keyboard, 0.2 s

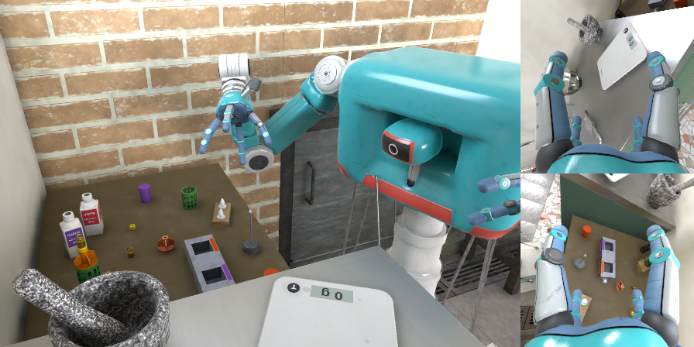R -55 348 802, 3 59 -81, -98 17 8, 126, tips 0 -73 123, 72 0 123, 0 72 123, -72 0 123. L 289 280 375, -87 46 -15, -3 26 96, 126, tips 0 73 123, 73 0 123, 0 -73 123, -73 0 123. Base. Camera 587, 0 46 89, 100 0 0

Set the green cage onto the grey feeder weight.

L> a1 i2 j1 B 1 0 0.0
